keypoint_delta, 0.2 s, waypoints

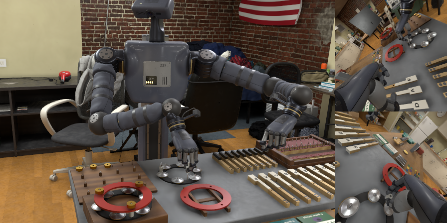R 88 524 1140, 0 100 0, 50 0 -87, 6, tips 15 35 124, 24 56 125, 6 58 125, -10 42 59, -22 40 54. L 383 453 1135, 0 100 0, 82 0 57, 31, tips 16 -15 107, 16 -79 108, 6 -44 74, -9 -40 66, -21 -39 59. Base. Camera 584, 1 27 96, 100 -3 0

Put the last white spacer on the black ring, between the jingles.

R500502500504501494497501505t500503499i499498499m500499499r500500500l500500500 L500500500496501498503501503t500500500i500500500m500500500r500501500l500500500 B500500500
